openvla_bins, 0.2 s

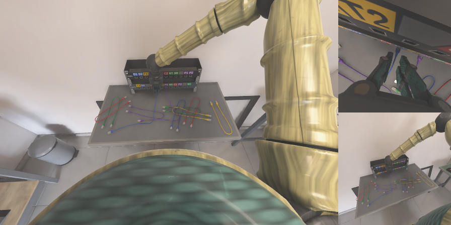R -82 -163 823, -4 39 92, 100 -6 6, 20. Base. Head -3 54. Camera 674, 0 -59 -81

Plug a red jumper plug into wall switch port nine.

139 147 105 127 112 104 61 128 128 128 128 128
